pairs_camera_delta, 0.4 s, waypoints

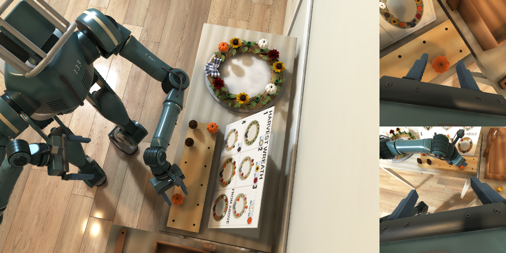R -318 99 1265, 77 12 63, 18 90 -39, 110. L -47 254 1466, 33 74 59, -83 53 -19, 59. Base. Camera 2336, -2 -36 -93

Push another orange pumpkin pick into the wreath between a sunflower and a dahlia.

R: position x=+0 y=+0 z=+0 | L: position x=+1 y=+17 z=+43 grip=-4 | base forward=+0 left=+0 turn_left=+0.0
